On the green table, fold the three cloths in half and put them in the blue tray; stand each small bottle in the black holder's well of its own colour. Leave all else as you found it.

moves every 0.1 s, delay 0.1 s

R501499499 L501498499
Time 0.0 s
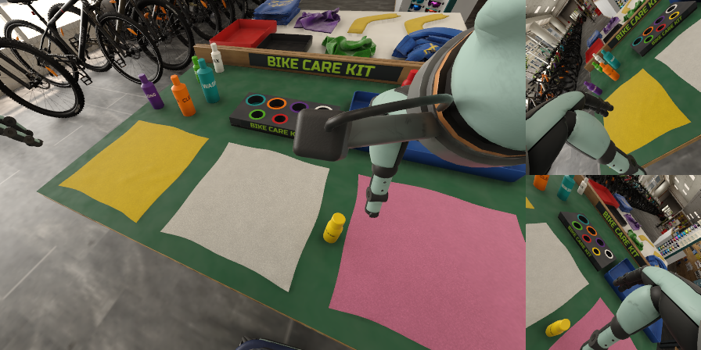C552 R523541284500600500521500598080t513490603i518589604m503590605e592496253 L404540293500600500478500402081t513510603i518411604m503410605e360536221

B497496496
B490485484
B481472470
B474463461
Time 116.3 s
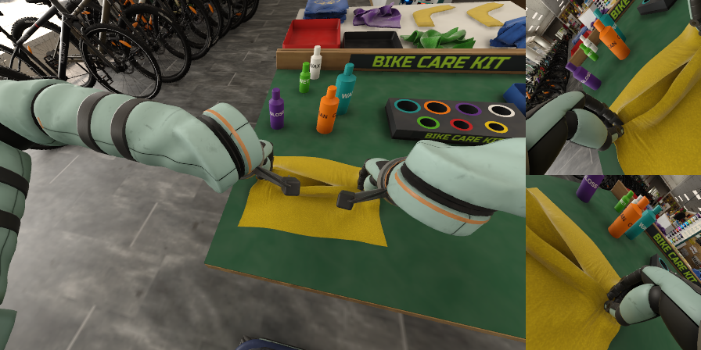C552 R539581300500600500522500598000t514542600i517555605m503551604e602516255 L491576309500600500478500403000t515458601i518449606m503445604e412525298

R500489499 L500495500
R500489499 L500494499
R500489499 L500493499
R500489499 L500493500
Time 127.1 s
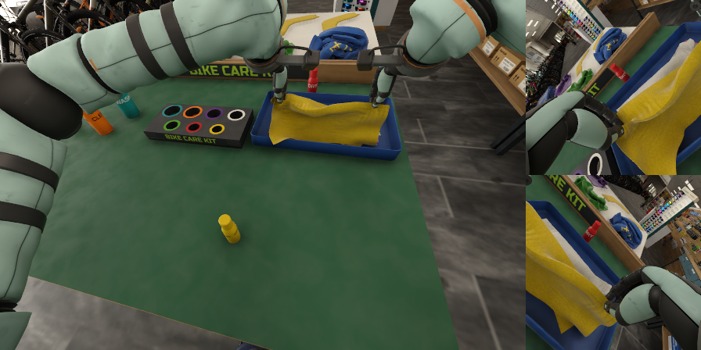C552 R548558336500600500522500598000t514542600i517555605m503551604e596511259 L501558347500600500478500402000t515458601i518449606m503445604e424524301

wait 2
R500497498 L499497498
R499495497 L499496497
R499493496 L499493496
R499491496 L499491496
R500491498 L500492498
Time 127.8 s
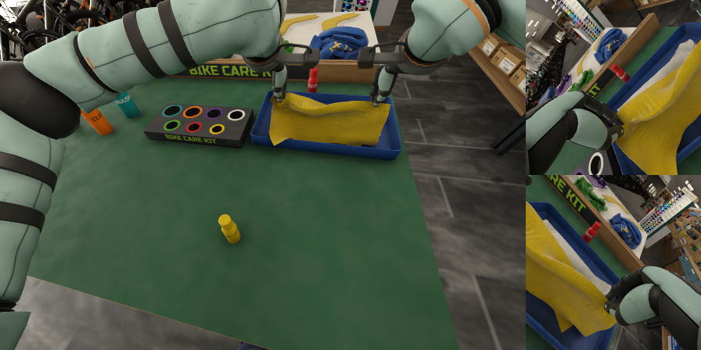C552 R548557336500600500522500598000t514542600i517555605m503551604e596511259 L501557346500600501478501402000t515458601i518449606m503445604e424524301

R500494501 L500494501
R501498505 L501498504
R502502507 L502502507
R502504508 L502504508
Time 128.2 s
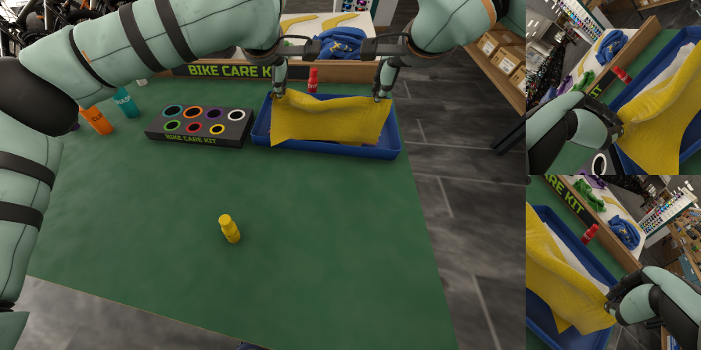C552 R548555337500600500522500598000t514542600i517555605m503551604e595510259 L501555347500600500478500402000t515458601i518449606m503445604e425523301

R502505508 L502504508
R502506508 L501505508
R502506508 L501507509
R502507509 L502507508
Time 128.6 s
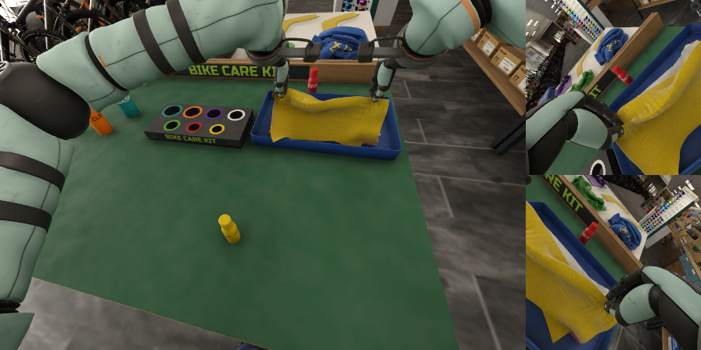C552 R549558341500600500522500598000t514542600i517555605m503551604e594512261 L502558351500600500478500402000t515458601i518449606m503445604e427525302

R502508508 L502507508
R502508508 L502508508
R501508508 L502508508
R501508508 L501508508
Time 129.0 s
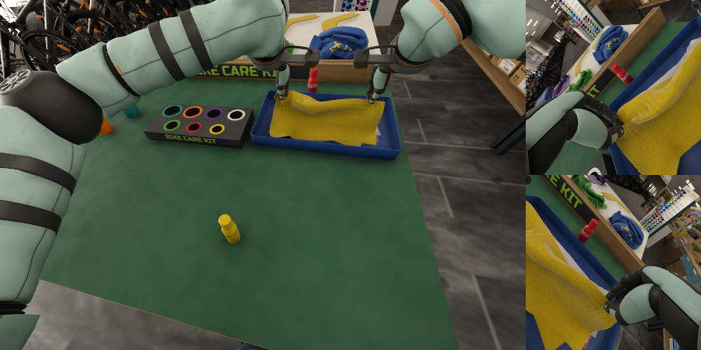C552 R550562345500600500522500598000t514542600i517555605m503551604e592515263 L503562355500600500478500402000t515458601i518449606m503445604e429528303

R502508508 L502508507
R502508507 L502508507500500500500
R502507507500500500500 L502507508
R502507508499500501500 L501507508499500500500
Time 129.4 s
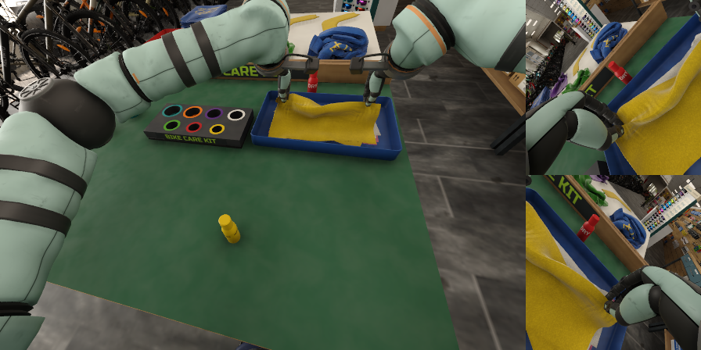C552 R551566349500600500522500598000t514542600i517555605m503551604e591518265 L504566359500600500478500402000t515458601i518449606m503445604e431531303

R501508507498500501500 L501507507498500500500
R501508507 L502507507498500501500
R502507507499500500500i500481493 L502507507
R502507507498500500500 L501508507499500500500
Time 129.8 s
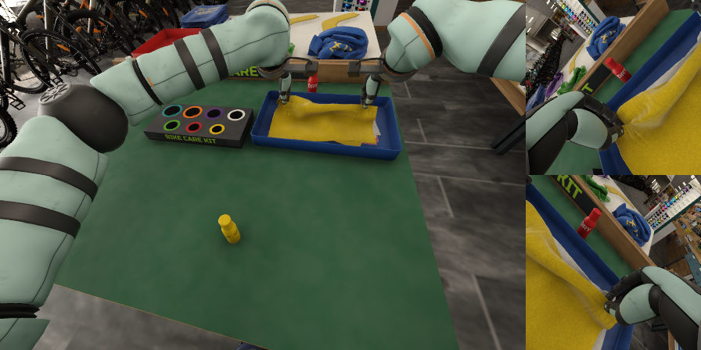C553 R552570353499600497522503598000t514542600i517555605m503551604e588521267 L505570363499600497478497403000t515458601i518449606m503445604e435533304

R502507507t503519489 L501508507498500500500
R501507507499500500500 L502507506
R502506506499500500500 L501505505499500500500
R501504504499500501500m501491496 L501503504
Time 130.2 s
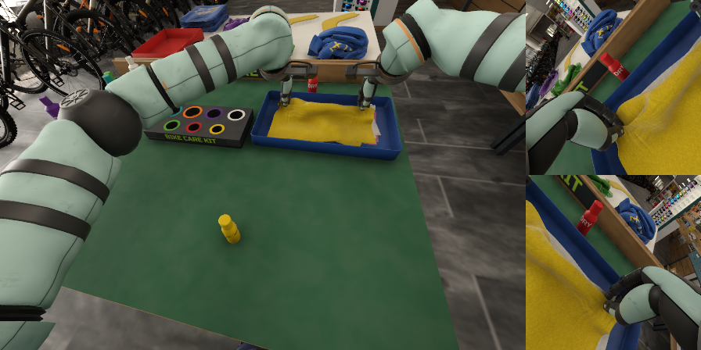C553 R552574356499600495522505597000t515542601i519554605m503551604e585524270 L505574367499600495478495403000t515458601i518449606m503445604e439535304

R500502502 L500501502
R500500500500500500500i498481492 L500500500500500500500
hold
hold
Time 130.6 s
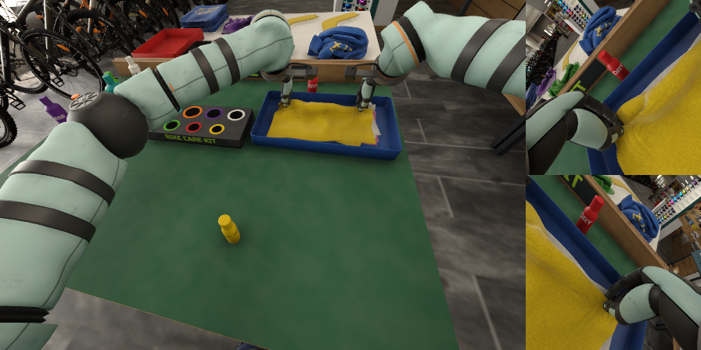C553 R553576358498600493522507597000t515542601i519554605m503551604e583525271 L506576368499600494478494403000t515458601i518449606m503445604e440536304

hold
hold
R499497497 L499497498
R499495496 L499496496
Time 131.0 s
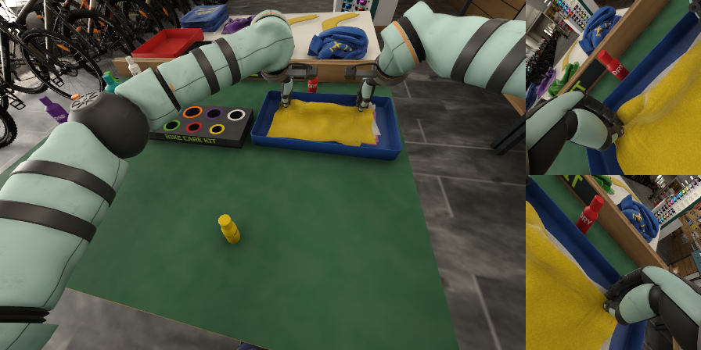C553 R553576358498600493522507597000t515542601i520554605m503551604e583525271 L506576368499600494478494403000t515458601i518449606m503445604e440536304

R499493494501500500500 L499493493
R498491491 L498491491501500500500
R498488490501500499500 L497489490502499500500
R498486489502500499500 L497488488502500500500
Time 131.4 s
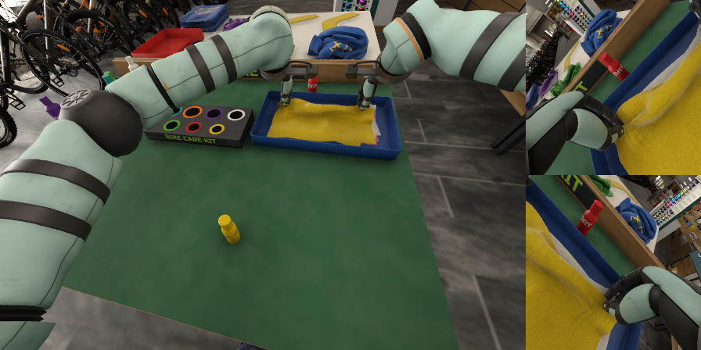C553 R552573355499600495522506597000t515542601i520554605m503551604e585524269 L505573366499600495478495403000t515458601i518449606m503445604e438535304

R498486489 L497488488
R497487489501500500500 L498488488501500499500
R498486489502500500500 L498488488502500499500
R498486489502500500500 L497489488502500500500
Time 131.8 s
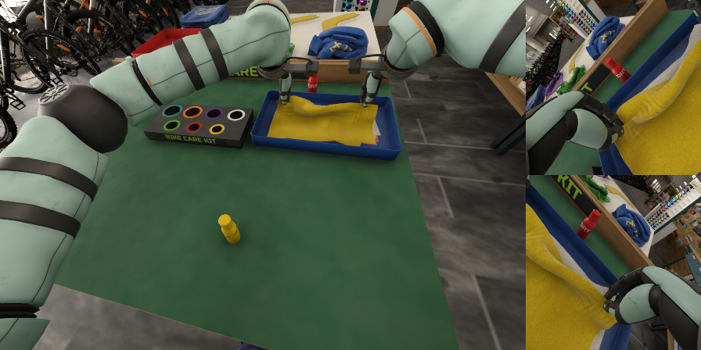C552 R551568351499600497522503598000t515542601i520554605m503551604e588520267 L504569361500600498478498402000t515458601i518449606m503445604e434533304

R498486489502500499500 L497488488
R497486489 L498488488501500500500
R497484489 L497487489
R497483488 L497487488
